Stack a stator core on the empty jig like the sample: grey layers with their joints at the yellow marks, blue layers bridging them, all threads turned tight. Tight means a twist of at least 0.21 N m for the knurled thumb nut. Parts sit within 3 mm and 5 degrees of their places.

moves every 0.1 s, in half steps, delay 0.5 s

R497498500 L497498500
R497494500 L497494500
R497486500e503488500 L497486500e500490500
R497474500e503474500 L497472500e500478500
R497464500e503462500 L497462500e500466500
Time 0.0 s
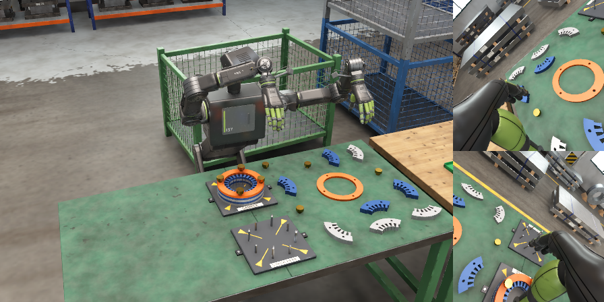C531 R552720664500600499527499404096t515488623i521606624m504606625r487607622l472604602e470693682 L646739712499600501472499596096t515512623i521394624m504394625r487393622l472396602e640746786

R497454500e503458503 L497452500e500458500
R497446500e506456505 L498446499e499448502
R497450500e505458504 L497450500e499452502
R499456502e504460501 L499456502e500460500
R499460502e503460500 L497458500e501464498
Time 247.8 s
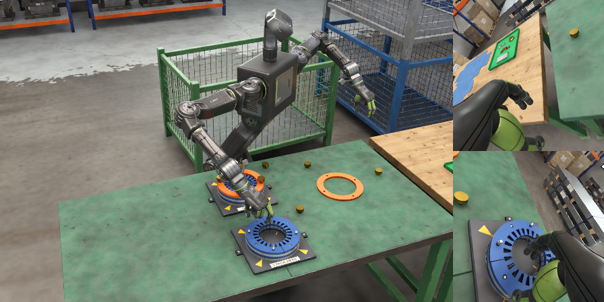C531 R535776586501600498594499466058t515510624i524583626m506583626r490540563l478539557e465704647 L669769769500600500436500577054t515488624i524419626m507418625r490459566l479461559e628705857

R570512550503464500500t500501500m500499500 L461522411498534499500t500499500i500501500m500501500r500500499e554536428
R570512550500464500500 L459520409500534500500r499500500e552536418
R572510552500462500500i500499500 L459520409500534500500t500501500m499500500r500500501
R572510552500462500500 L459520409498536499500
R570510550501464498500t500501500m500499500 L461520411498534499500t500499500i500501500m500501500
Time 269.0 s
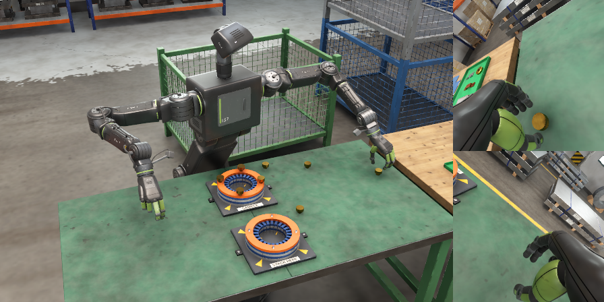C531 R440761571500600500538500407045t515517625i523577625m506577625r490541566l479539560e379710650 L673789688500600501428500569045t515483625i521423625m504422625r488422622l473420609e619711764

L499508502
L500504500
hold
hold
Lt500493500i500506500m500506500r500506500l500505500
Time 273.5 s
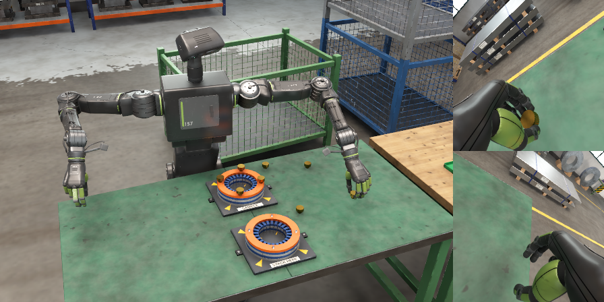C531 R358761596500600500498500400045t515517625i523577625m506577625r490541566l479539560e331710697 L617777611500600500462500592024t515471624i521433625m503431625r488438622l472435609e597708702

B498489481
hold
hold
hold
hold
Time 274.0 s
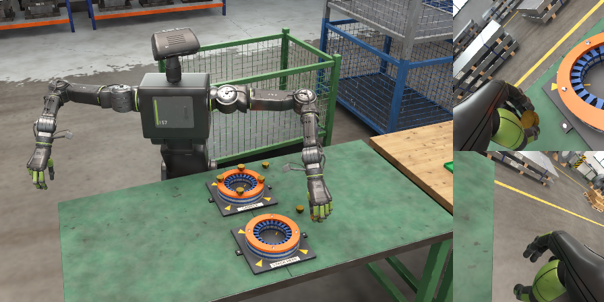C531 R321762622501600500477500403045t515517625i523577625m506577625r490541566l479539560e317710723 L577777582500600500482500598024t515471624i521433625m504431625r488438622l472435609e579708677

hold
hold
hold
hold
hold
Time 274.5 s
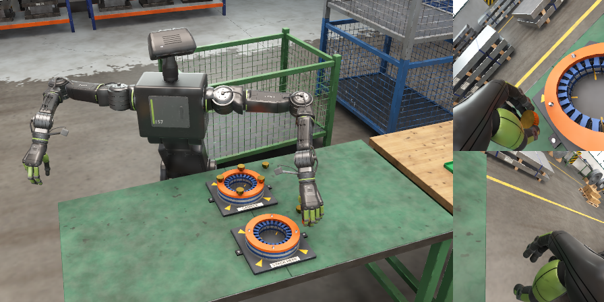C531 R319761625500600500475500403045t515517625i523577625m506577625r490541566l479539560e316710725 L574778580500600500484500599024t515471624i521433625m504431625r488438622l472435609e578708676

L488484490500494500500
L470472477500488500500
L446478456500480500500
L428490440500472500500
L417496431500468500500
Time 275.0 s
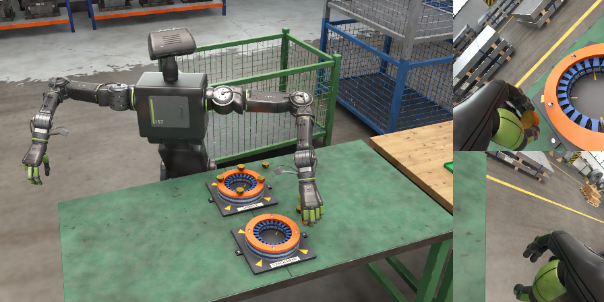C531 R319761625500600500475500403045t515517625i523577625m506577625r490541566l479539560e316710725 L574777580500600500484500599024t515471624i521433625m504431625r488438622l472435609e578708676

L417498431500468500500
L422496435500468500500
L429496441498472499500
L449504458498480499500
L470510477500488500500
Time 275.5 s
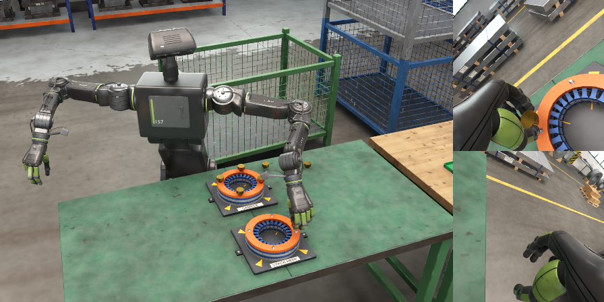C531 R319761625500600500475500403045t515517625i523577625m506577625r490541566l479539560e316710725 L559774567500600500463500593024t515471624i521433625m504431625r488438622l472435609e574716662

L488508492500494500500
L497502500
hold
Lt502482494m501510496
hold
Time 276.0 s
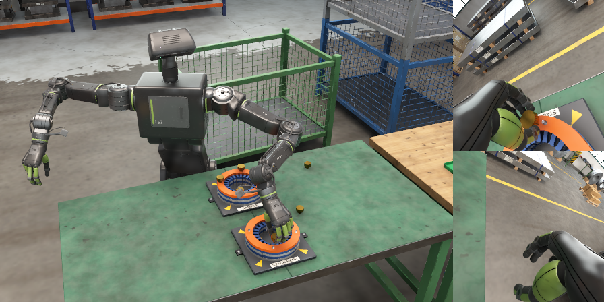C531 R318761625500600500475500403045t515517625i523577625m506577625r490541566l479539560e316710725 L542775553500600500443500582024t515471624i521433625m504431625r488438622l472435609e563724642

hold
hold
hold
hold
L502508504500500497500
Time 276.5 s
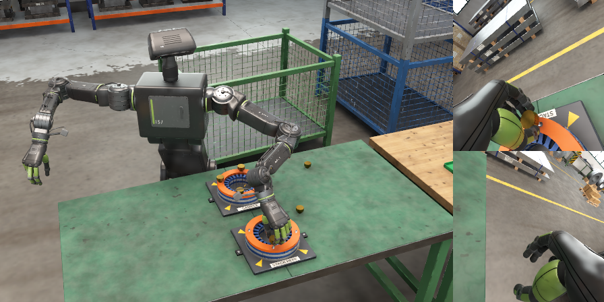C531 R318761625500600500475500403045t515517625i523577625m506577625r490541566l479539560e316710725 L542776553500600500443500582024t515471624i521433625m505432625r488438622l472435609e562725642

L503520505498500496500
hold
L502502501498500499500
hold
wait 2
L499498502
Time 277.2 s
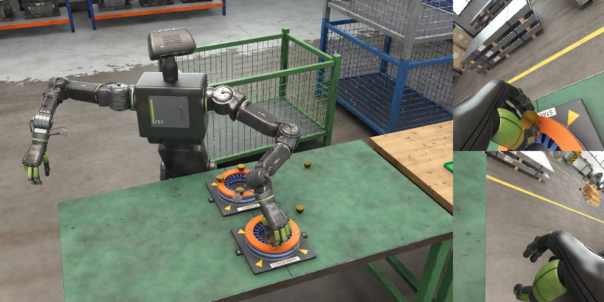C531 R318761625500600500475500403045t515517625i523577625m506577625r490541566l479539560e316710725 L542779553502600500443501582024t515471624i521433625m505432625r488438622l472435609e562726642

L499502502
L502504501
L502504501
L500502503
hold
hold
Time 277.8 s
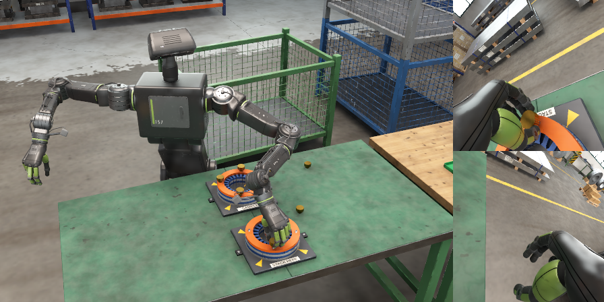C531 R318761625500600500475500403045t515517625i523577625m506577625r490541566l479539560e316710725 L542779553502600499443502582024t515471624i521433625m505432625r488438622l472435609e562726642

L507500519500500503500t501490498i500506499m500505499e512488513
L507500532502500504500t500501500i500501500m500501500
L482500530t499504500i499500499m500499499r500498500l500498500
L454502516t498507500i499501499m500499499r500495500l500495500
L435502486
L436502461i499508499
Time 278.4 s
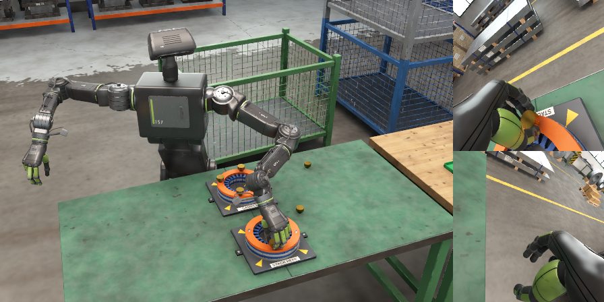C531 R318761625500600500475500403045t515517625i523577625m506577625r490541566l479539560e316710725 L542780553502600499443502582024t515471624i521433625m505431625r488438622l472435609e563726643

L482500450i499505499m501513498
L541502459i500503500m501509498
L582500500i500501500m500503499r502509498
L577500543t500502500i500499500m500499500r501496499l500494500
L536500571t495502500r500494500
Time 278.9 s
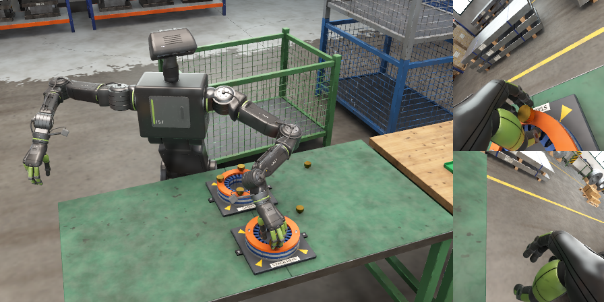C531 R320761625500600500475500403045t515517625i523577625m506577625r490541566l479539560e316710725 L538780554502600500441501581038t515475623i522427625m504418626r484426623l472431609e559727638

L498502578t488498500e534482546
L451500535t494497500
L428500485t499499500i500502500
L414498452i501507500m499500501
L419498441i502515499
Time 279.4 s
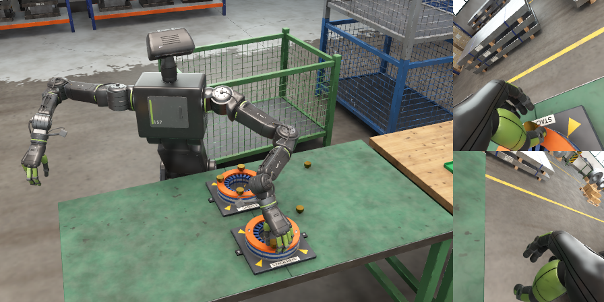C531 R317762625501600500475500403045t515517625i523577625m506577625r490541566l479539560e316710725 L546780552500600500443500582038t525482624i521429625m505429624r488431621l472427609e564725645

L475500446i501515499m502510499
L547500464i501503500m501507499r502508499
L587496504i501498500m500501499
L580500543
L536502568t496500500i500498500m500499500r500499500
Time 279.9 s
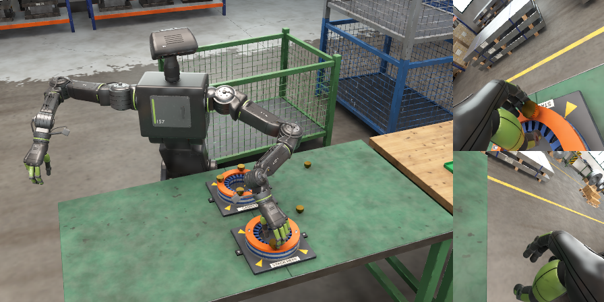C531 R320761625500600500476500403045t515517625i523577625m506577625r490541566l479539560e316710725 L540780556502600500440501580045t514478624i520418626m502419626r488427622l472425609e562726642

L494502574r500499500e533484544
L446500532t496496500e503496503
L427498484t499499500
L414498452
L421498439t501500500i502515499
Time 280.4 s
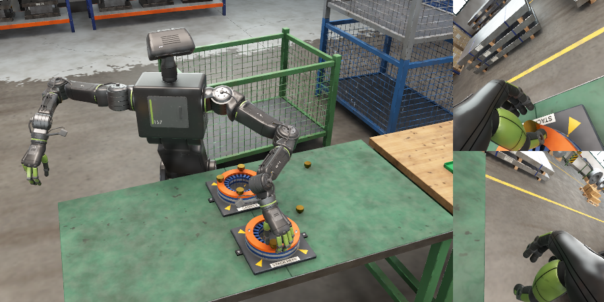C531 R318762625501600500475500403045t515517625i523577625m506577625r490541566l479539560e316710725 L547781553500600500443500582041t521484625i521429625m504428625r488428622l472425609e564725645

L475498446i501514499m502510498
L547498464i500502500m501507499r502508499
L588496502i500498500m500501500
L580500543r500501500
L536502568m500499500
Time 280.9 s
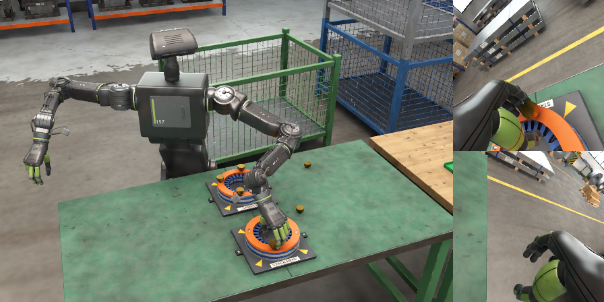C531 R320761625500600500475500403045t515517625i523577625m506577625r490541566l479539560e316710725 L538781554501600500441501581043t514479624i521424626m502418627r486422622l472425609e559727638

L492502573t491495499
L446500532t496497499e502496501
L428500485t499499500
L414498452i501506500
L421498439i503515500
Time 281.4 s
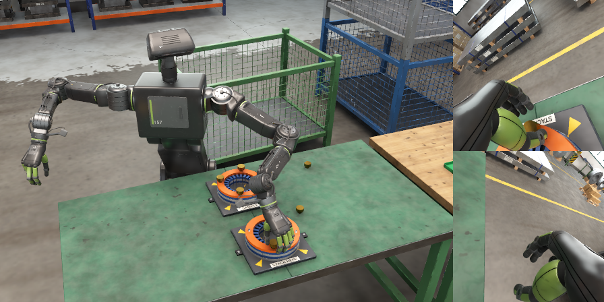C531 R318762625501600500475500403045t515517625i523577625m506577625r490541566l479539560e316710725 L547781553500600500443500582041t522484625i521428625m504428625r488427622l472425609e565725645

L475500446i502515499m502510498
L547498464i501503500m501507499r502508499
L588496502i500498500m500502500
L578498541m500500501r500501500
L535502570i500498500m500499500r500499500
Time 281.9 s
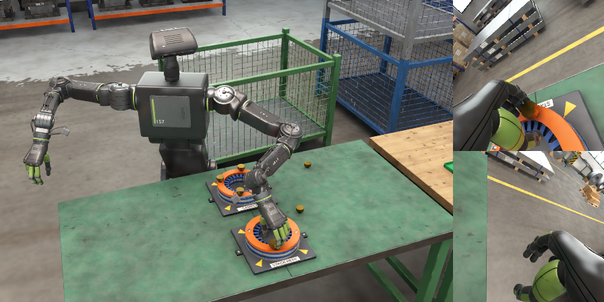C531 R320761625500600500475500403045t515517625i523577625m506577625r490541566l479539560e316710725 L538781554501600500441501581043t515479624i520423626m502418627r486423622l472425609e559728638

L494504574t491494500
L447500531t496496500e502498501
L427498484t499499500e473508461
L413498451
L421498439i502515499
